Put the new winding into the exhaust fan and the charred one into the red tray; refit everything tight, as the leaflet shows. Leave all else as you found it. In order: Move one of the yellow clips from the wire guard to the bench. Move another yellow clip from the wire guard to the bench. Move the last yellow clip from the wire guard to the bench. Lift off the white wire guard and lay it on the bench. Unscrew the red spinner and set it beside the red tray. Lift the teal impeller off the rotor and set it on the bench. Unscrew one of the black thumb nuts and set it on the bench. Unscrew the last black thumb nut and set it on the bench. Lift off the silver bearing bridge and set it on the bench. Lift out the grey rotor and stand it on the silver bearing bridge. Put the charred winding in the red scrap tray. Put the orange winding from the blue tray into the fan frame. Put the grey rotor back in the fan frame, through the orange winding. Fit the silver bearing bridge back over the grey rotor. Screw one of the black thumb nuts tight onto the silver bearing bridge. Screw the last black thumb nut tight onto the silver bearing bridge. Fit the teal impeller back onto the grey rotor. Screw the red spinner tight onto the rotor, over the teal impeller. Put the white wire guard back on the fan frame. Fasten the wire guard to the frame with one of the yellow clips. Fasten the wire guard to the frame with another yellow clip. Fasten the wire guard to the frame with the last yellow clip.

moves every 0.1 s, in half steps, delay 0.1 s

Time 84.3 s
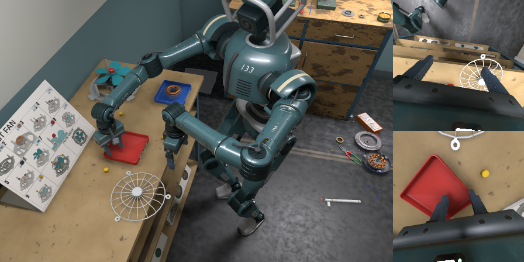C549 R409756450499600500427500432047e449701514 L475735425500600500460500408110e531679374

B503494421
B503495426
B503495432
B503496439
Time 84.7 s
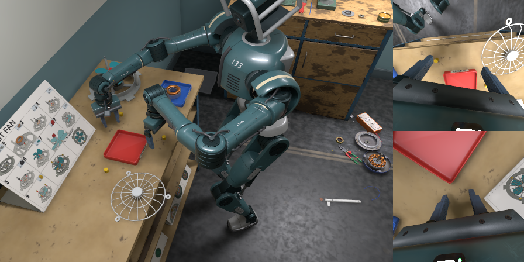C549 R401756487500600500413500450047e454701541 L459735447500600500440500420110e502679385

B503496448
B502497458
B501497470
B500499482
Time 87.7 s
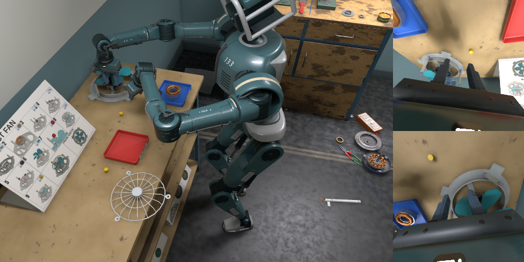C549 R397741535500600500404500529041e463696570 L426735508463586536432500427035e472689417

R486486559500540500500 L446488589525494528500
R486486559500540500500 L446488589525494528500
R485486561500540500500 L450488582523496527500
R484486567502540501500 L469492554515498518500
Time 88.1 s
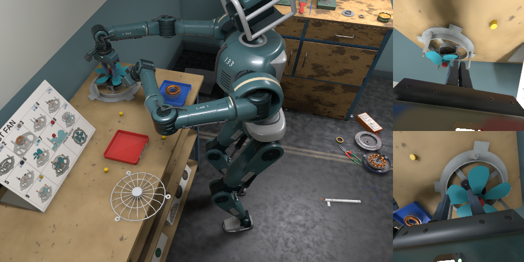C549 R394738547500600500417500555041e463694573 L415733527446569547434500424000e469694429

R486488568502540501500
R488496553500540500500 L497498501
R493502533500544500500
R496504514500566500500
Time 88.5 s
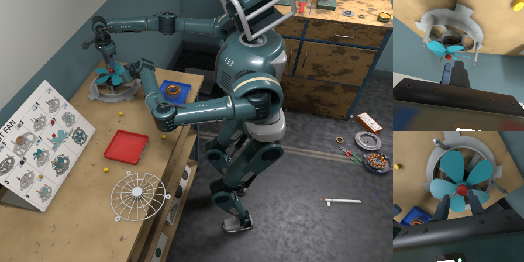C549 R391736560500600500436500577041e464691576 L411732534440562551435500424000e469697434

R500502504502592501500
R500502500502604501500
R500500500500606500500 L500500500
R500500500500606500500
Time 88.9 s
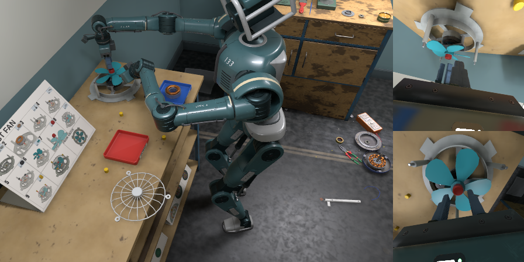C549 R391736562500600501490499600041e464691576 L411732533440562551435500424000e469697434

R500500500500608500500
R499500497502608501500
R500500500502608501500
R500500500500606500500
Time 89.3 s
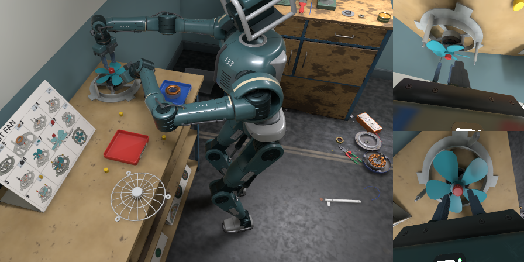C549 R391736562500600500562500578041e464692575 L411732533440562551435500424000e469697434

R500502500500606500500
R500502500500606500500
R500500500502608501500
R500498500502608501500e500510496
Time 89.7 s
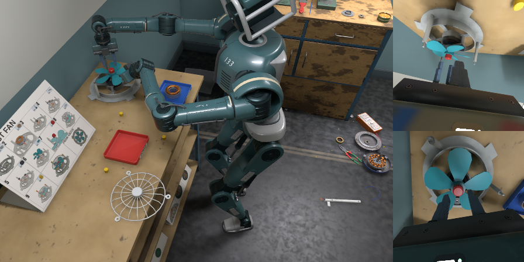C549 R391736562501600500599499513041e464692575 L411732533440562551435500424000e469697434

R500500500500606500500
R500500500500606500500
R500502500499600502500
R501512498499566502500
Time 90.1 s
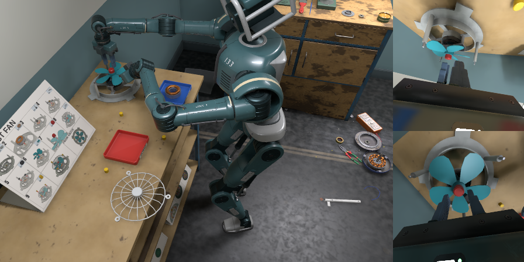C549 R391736562501600500580500441041e463694574 L411732533440562551435500424000e469697434

R500522500
R500516500
R500506500
hold
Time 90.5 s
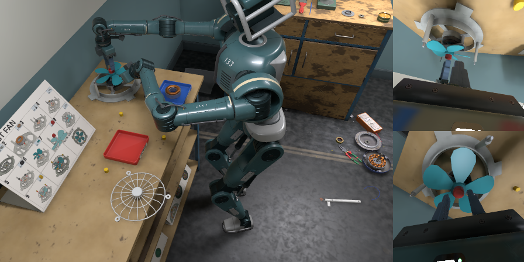C549 R391739562500600500560500420041e464696575 L411732534440562551435500424000e469697434

hold
R500500500499462502500
R500500500499422502500
R501500503500402500500
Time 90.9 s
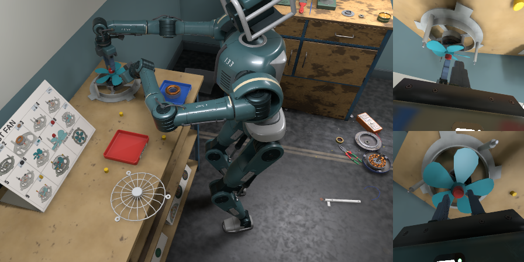C549 R391739562499600499573500432041e464696575 L411732533440562551435500424000e469697434

R498500499500408500500
R498508499500442500500
R498516499500476500496
R500524500
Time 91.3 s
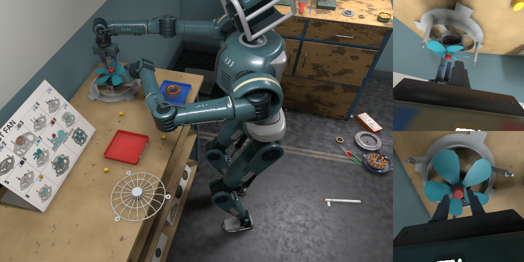C549 R390740562500600499597500478041e464695575 L411732533440562551435500424000e469697434

R500526500
R500518500
R499508502
hold
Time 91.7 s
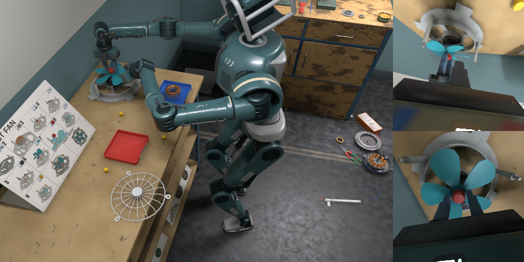C549 R390744562500600499598500478037e464697575 L411732534440562551435500424000e469697434

hold
R501500498500500500463
hold
R500500500
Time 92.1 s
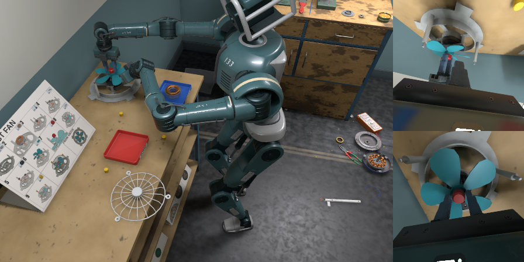C549 R390745562500600499598500478030e464698575 L411732533440562551435500424000e469697434

hold
hold
hold
R500500500500540500500
R500500500500578500500
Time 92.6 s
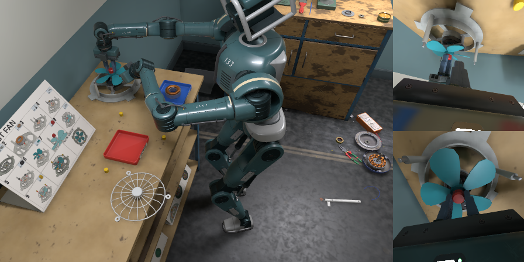C549 R390745562500600499598500478027e464697575 L411732533440562551435500424000e469697434

R500500500500596500500
R500500500500590500500
R500500500500558500500
R500500500500524500500
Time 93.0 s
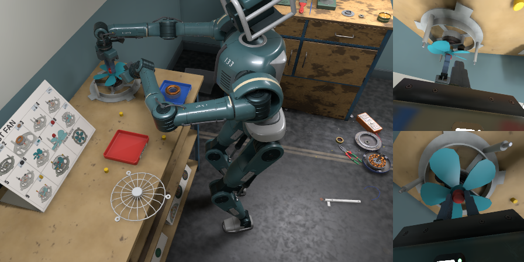C549 R390745562499600499568500427027e464698575 L411732534440562551435500424000e469697434

hold
hold
L491514520
L480528542499500502500
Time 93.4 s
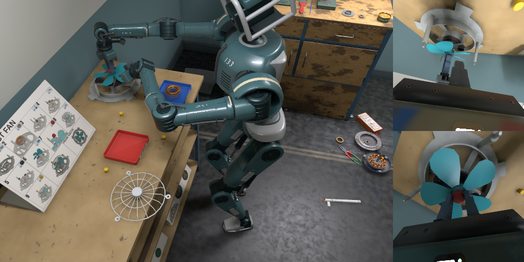C549 R390745562499600499560500420027e464698575 L411732533440562551435500424000e469697434

L476536553
L475534550
L476534549
L479534548
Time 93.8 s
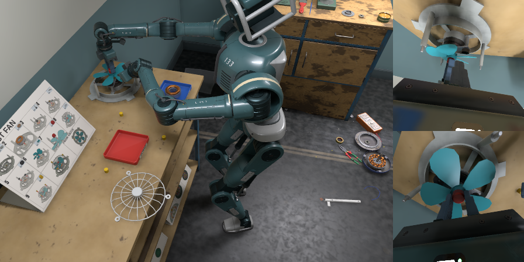C549 R390745562499600499560500420027e464698575 L407738543440562551435499424000e469700445

L482540536
L483546520
L491538508
L496526502
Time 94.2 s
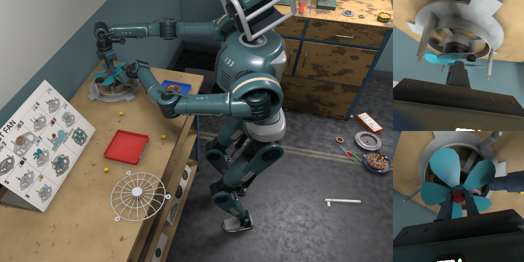C549 R390745562499600499560500420027e464698575 L403746550440562551435499424000e472703456

L500520500
L500524500
L501524503
hold
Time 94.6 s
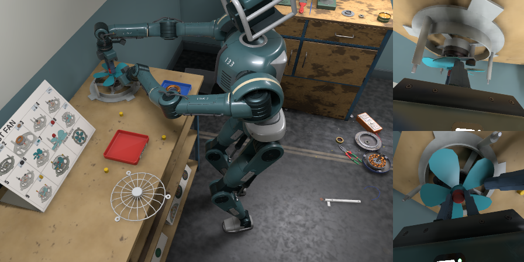C549 R391745561499600500561501421027e464699575 L402749550439560551435499424000e472705457

hold
hold
R496504502
R496508502498498499500
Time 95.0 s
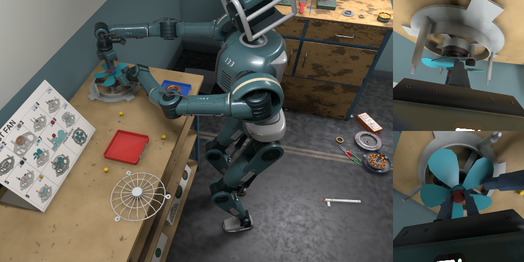C549 R391744561499600500561501421027e464699575 L402749550439560551435499424000e472705457

R498508503498476499500
R498508503498452499500
R498508503501432498500
R498508503501420498500
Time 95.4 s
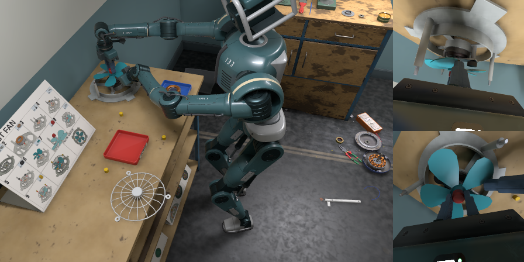C549 R391744561499600499573501432027e464698576 L403749551439560552435500424000e473706458

R498508503501414498500
R498508503500412500500
R498508503500412500500
R498508503500418500500
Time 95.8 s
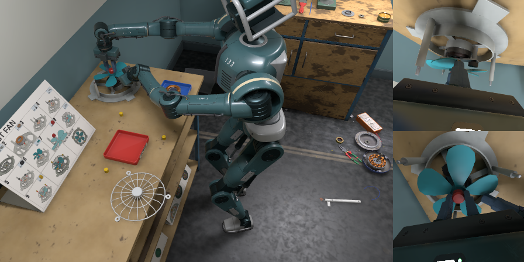C549 R391744561499600500598501482027e464697575 L403749552440560553434500425000e473706458

R498508503500448500500
hold
hold
R496508502500498500500
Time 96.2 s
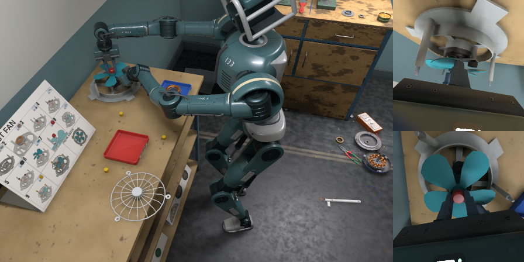C549 R391744561500600500598500520027e464697575 L403750552440560553434500425000e473706458

hold
hold
R496508502500454500500 L499492490
R498508503500410500500 L504470481496498495540
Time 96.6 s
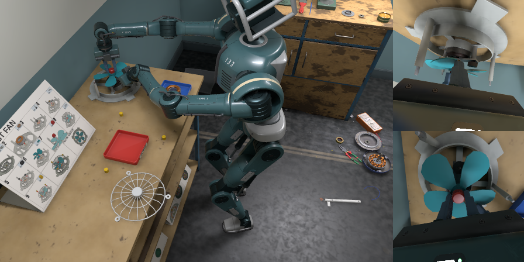C549 R391744561500600500598500521027e464697575 L403749551440560552434500424000e473706458

R498508503499388502500 L508466463491494488500
R499508502501386503500 L512472444485488478500
R497508501501386503500 L511482433482486471500
R497508501500386500500 L511484430481486468500
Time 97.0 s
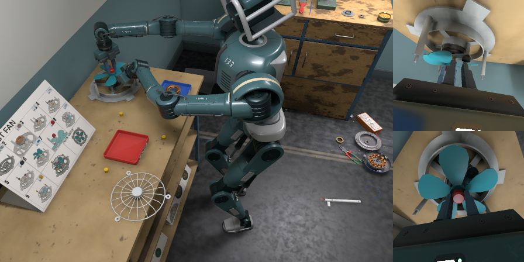C549 R391744562500600499561501579026e464696576 L404744544443568546438501421019e470700452

R498508499500386500500 L511484430481484468500
R500508500500386500500 L511482430483484469500
R500508500500386500500 L511482430483486469500
R500508500500386500500 L512482428483486469500
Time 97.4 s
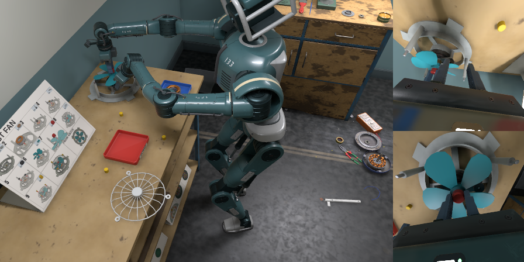C549 R390744562500600500485500599027e464695576 L407740530455584531448503415040e469693447

R500508500500386500500 L512482431480484470500
R500508500500386500500 L512482431480484470500
R500508500500384500500 L514480432483486469500
R500508500500384500500 L513482434484486472500
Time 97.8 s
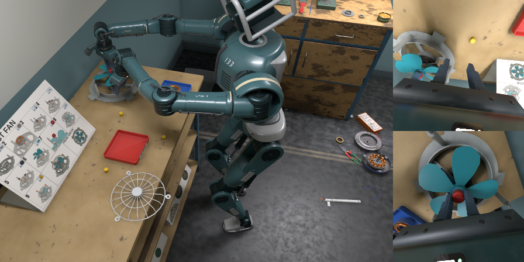C549 R390744562499600499418500558027e464694576 L409736515471595515458502409040e468688445

R500508500500386500500 L508488458489490482500
R500508500500386500500 L502496485495496493500
R502508501500386500500e500510500
R502508501500386500500 Le499508502
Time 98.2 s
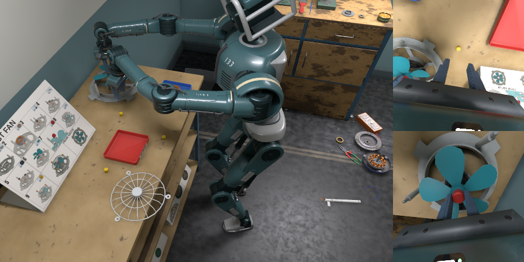C549 R390744562499600499402499480027e464694577 L411734506484598507464500407040e468685445

R500508500503386499500 L499502502
R499508502503386499500
R499508502500386500500
R501508503500394500510
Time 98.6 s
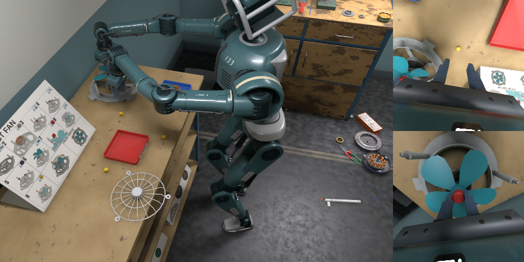C549 R390744561499600500447499415027e464694576 L411734506484598506464500407040e468686445

R499508502502430501508
hold
R500502500500494500500
hold
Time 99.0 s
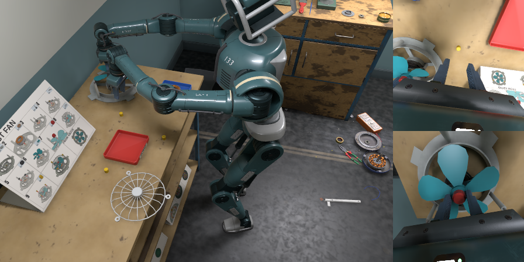C549 R390745562499600499495499400035e464694577 L411734506484598506464500407040e468686445

hold
hold
R500500500500546500500 L515502458499498497480
R500498500500590500500 L532502417498496496500
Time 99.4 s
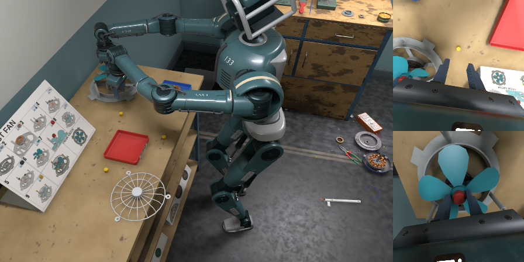C549 R390745562500600499492499400035e464694577 L411734506484598506464500407038e468686445

R499498497500612500500 L542502392499494495500
R499498497500612500500 L544500396499492495500
R502500501498614499500 L543500398499492495500
R502500501498614499500 L543502398499494495500
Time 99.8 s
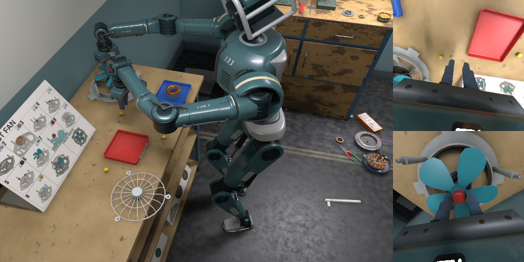C549 R390745562499600500424499435035e464694577 L419734485486599504468500405020e470687424

R500500500500614500500 L542502395499494495500
R498500499500612500500 L544502396499494495500
R500500500498612499500 L543502398499494495500
R500500500498614499500 L543502398497494494500
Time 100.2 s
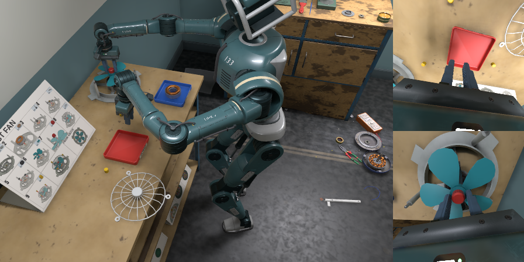C549 R390745562499600499401499510035e464694577 L428734463489599503473500404020e477688404

R500498500500612500500 L541500397498492492500
R500498500500612500500 L541500397500492493500
R500500500500612500500 L540500399499494495500
R500500500500614500500 L542502400499494495500
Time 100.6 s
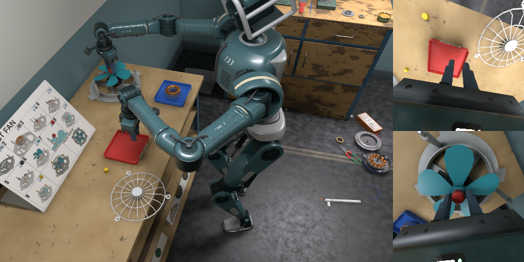C549 R390745562499600499439500579035e464695577 L436734442493600502478500403020e489689387

R500500500498614499500 L542502400499494495500
R500498500498614499500 L541502397499494495500
R500500500500612500500 L540500399499494495500
R500500500501612498500e500508493 L542500400499494495500
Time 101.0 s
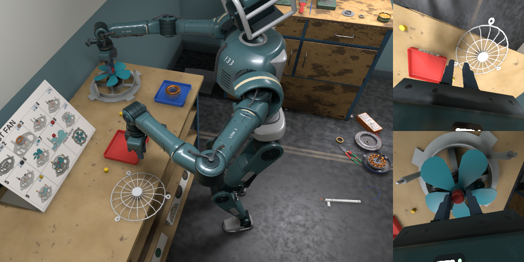C549 R390745562500600499516501599035e464695576 L445734421496600501482500402020e504689375

R500500500500612500500 L542500400499494495500
R500500500500614500500 L539500405499494495500
R500498500500614500500 L523500440
R500500500498614499500 L509500477
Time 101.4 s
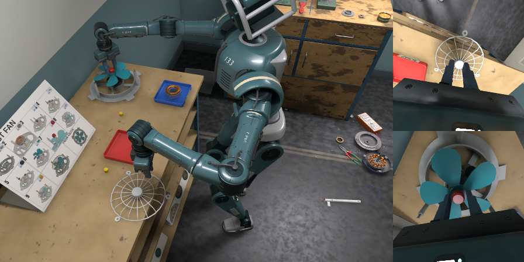C549 R390744562499600500582501557035e464696576 L453734401499600500486500401020e519688367

R500500500498612499500
R499500502498612499500 L499500502
R500498500500612500500
R500500500501614498500
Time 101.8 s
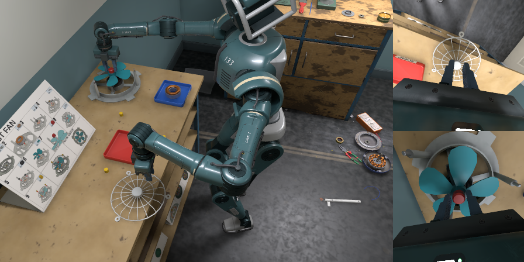C549 R390744562499600499598501479035e464697576 L453734400500600500486500401020e521688367

R500500500498614499500
R500500500498606499500
R502500501500568500500
hold
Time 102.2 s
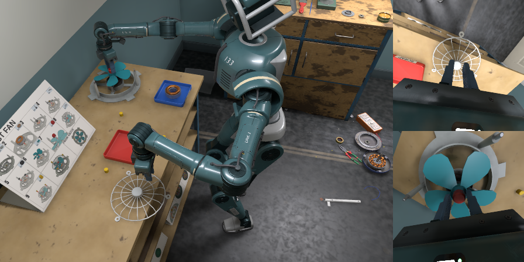C549 R390744562500600499556500417035e464697575 L453734400500600500486500401020e521688367

R500500500500504500500
R500500500500500500466
hold
hold
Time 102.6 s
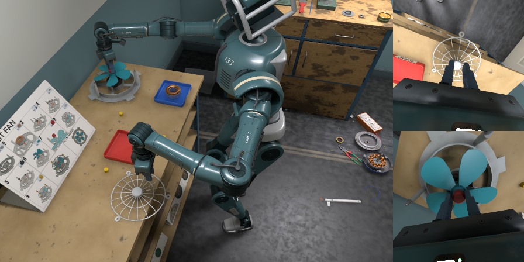C549 R390744562499600499552500415028e464698575 L453734400500600500486500401020e521688367

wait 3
R499504502
R500508500500492500500
R500508500500454500500
R500508500500414500500
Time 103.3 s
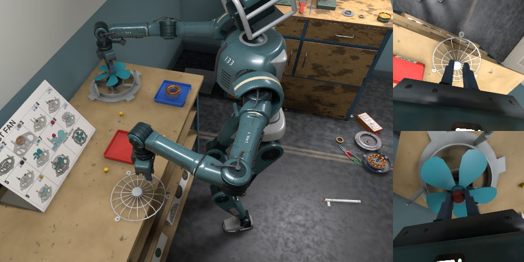C549 R390744562499600499554500416027e464698575 L453734400500600500486500401020e521688367

R499508502501392498500
R500508500502386501500
R500508500502386501500
R499508502500386500500
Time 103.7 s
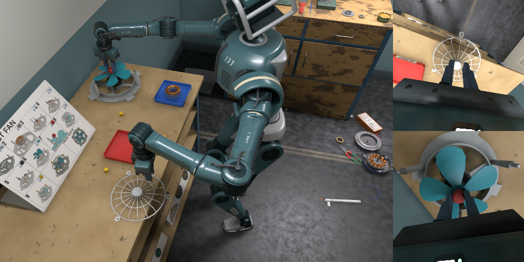C549 R390744562499600499595500469027e464697575 L453734400500600500486500401020e521688367

R499508502501386498500
R500508500502386501500
R500508500502386501500
R499508502502386501500
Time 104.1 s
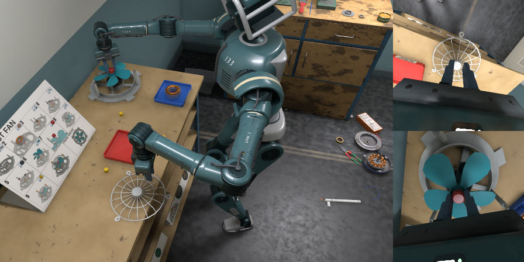C549 R390744562500600499588501547027e464696576 L453734400500600500486500401020e521688367

R499508502502384501500
R499508502502384501500
R499508502502386501500e502506501
R499508502502386501500e500506500
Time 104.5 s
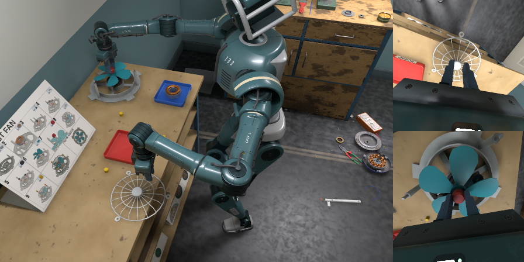C549 R390744562500600499526501597027e464695576 L453734400500600500486500401020e521688367

R499508502502386501500e500506500
R499508502502386501500e499500502
R500508500502386501500e500498504
R499508502502386501500e501502503
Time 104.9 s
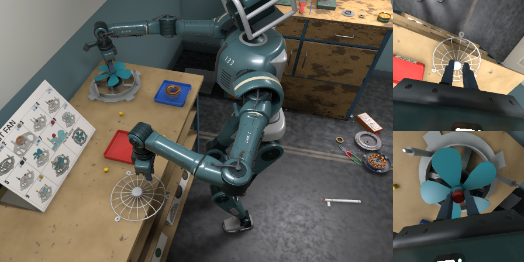C549 R390744562500600499448500586027e464695576 L453734400500600500486500401020e521688367

R499508502500384500500e500500500
R499508502500386500500
R499508502500386500500
R499508502500386500500
